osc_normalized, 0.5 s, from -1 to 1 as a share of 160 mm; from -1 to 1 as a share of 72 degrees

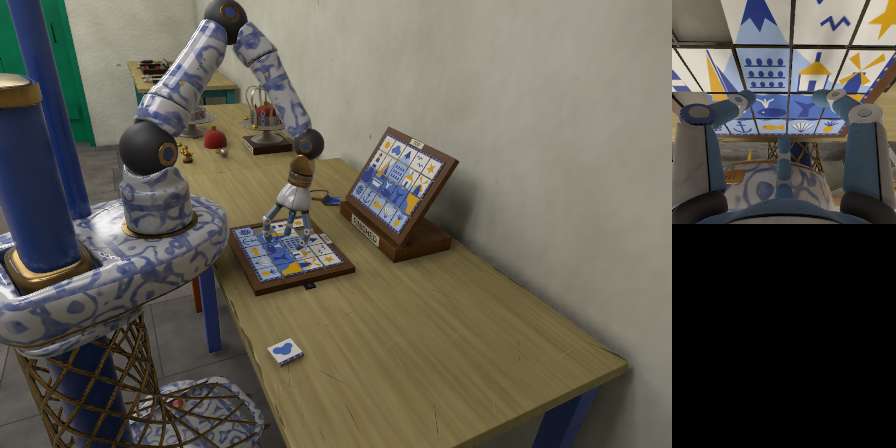R 331 -107 60, -24 8 -97, -74 -66 13, 72, tips 0 -44 147, 39 22 147, -37 22 147. Base. Camera -302 -875 626, 65 60 -47, 70 -72 4

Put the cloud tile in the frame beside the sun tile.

[-0.442, -0.530, 0.067, -0.005, -0.031, 0.035, -0.02, 0.000, 0.000, 0.000, 0.000, 0.000, 0.000, 0.000, 0.000, 0.000, 0.000, 0.000, 0.000]
